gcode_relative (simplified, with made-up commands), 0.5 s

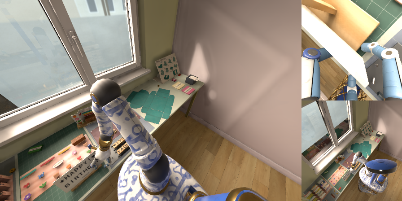R 357 186 786, -3 48 -88, 4 -87 -48, 43, tips 0 -30 147, 25 15 147, -25 15 147. Base. Head -46 44. Camera -3 92 1537, 50 -52 -69, -72 -69 0

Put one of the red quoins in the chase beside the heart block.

G91 G1 X-0.1 Y12.7 Z0.5 A0.0 B0.0 C0.0 S42.8
